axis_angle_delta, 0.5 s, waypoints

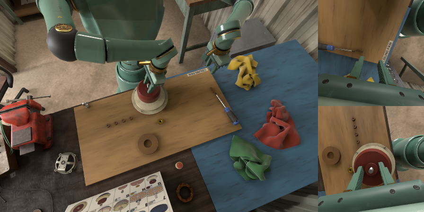R 425 -5 182, 0 -34 -94, -100 -2 0, 40. L 427 307 176, 0 0 -100, -100 -4 0, 36. Base. Camera 770 -78 801, -36 13 -93, 34 94 0

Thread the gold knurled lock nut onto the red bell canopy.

right position: 0.0 1.0 5.2; rotation: 0.15 -0.93 0.33 0.1
left position: 0.0 0.0 0.0
